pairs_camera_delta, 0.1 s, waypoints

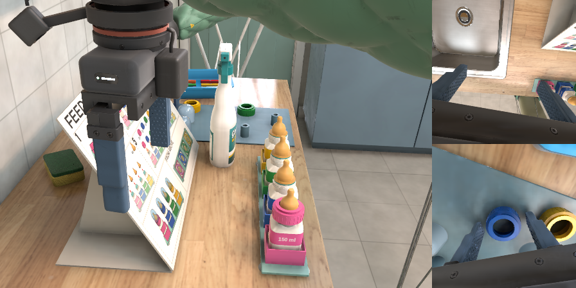R -146 -105 1234, -3 88 48, 89 -20 42, 66. L -73 18 430, -2 88 48, 20 -46 86, 110. Base. Camera 1430, 2 -88 -48

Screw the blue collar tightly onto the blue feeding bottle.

R: position x=+0 y=+0 z=+0 grip=-26 | L: position x=-1 y=+0 z=+0 rotation rx=+0.0 ry=+0.0 rz=+0.0 | base forward=+0 left=+0 turn_left=+0.0
